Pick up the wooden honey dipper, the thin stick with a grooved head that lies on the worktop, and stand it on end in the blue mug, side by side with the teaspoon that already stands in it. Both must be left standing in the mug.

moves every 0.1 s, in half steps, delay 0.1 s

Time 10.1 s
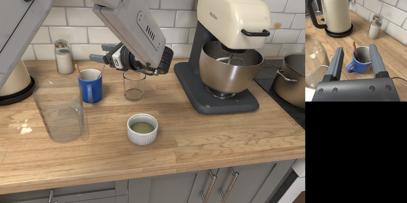C537 R469569396414519547544482588044

hold
hold
hold
hold
hold
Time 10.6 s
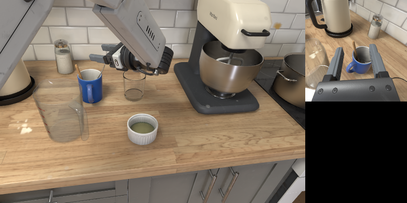C537 R469569396414518547544482588044

hold
hold
hold
hold
hold
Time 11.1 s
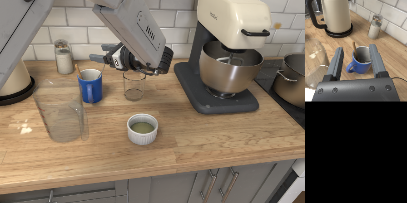C537 R469569396414518547544482588044

done
